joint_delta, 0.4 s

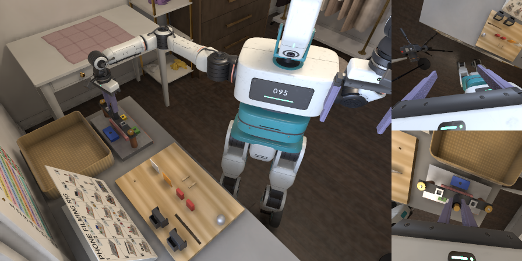R joints 90 118 -89 86 -90 91 167, 162 -704 177, 0 0 -100, -34 -94 0, 25. L joints 162 33 -117 90 147 -109 52, 325 183 536, 0 0 -100, 0 -100 0, 128. Torso joints 386. Base. Camera 915 -40 1052, -63 -22 -75, -32 95 -1

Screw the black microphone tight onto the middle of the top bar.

R500500500500500500500522 B500500500
